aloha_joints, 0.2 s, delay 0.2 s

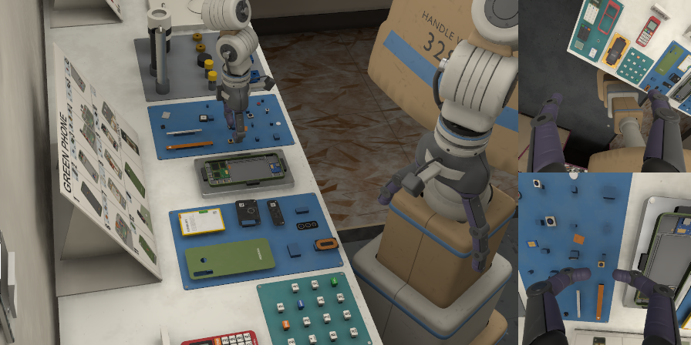R joints 44 85 -102 112 -35 -23 44, 145 -480 33, -1 -1 -100, 47 88 -1, 28, tips 0 -27 130, 0 18 131. L joints 129 11 -107 90 -81 38 -104, 386 136 417, 0 0 -100, 0 -100 0, 126, tips 0 75 146, 0 -74 147. Torso joints 598. Base. Camera 1002 403 1096, -53 -49 -69, -72 69 6
[2.248, 0.189, -1.871, 1.566, -1.422, 0.658, -1.817, 1.00, 0.000, 0.075, 0.146, 0.000, -0.074, 0.147, 0.769, 1.477, -1.781, 1.957, -0.618, -0.401, 0.771, 0.22, 0.000, -0.027, 0.130, 0.000, 0.018, 0.131, 0.598, 0.000, 0.000, 0.000]

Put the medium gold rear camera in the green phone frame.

[2.248, 0.188, -1.870, 1.566, -1.422, 0.658, -1.815, 1.00, 0.000, 0.075, 0.146, 0.000, -0.074, 0.147, 0.743, 1.470, -1.792, 1.906, -0.551, -0.366, 0.748, 0.12, 0.000, -0.021, 0.130, 0.000, 0.014, 0.131, 0.598, 0.000, 0.000, 0.000]
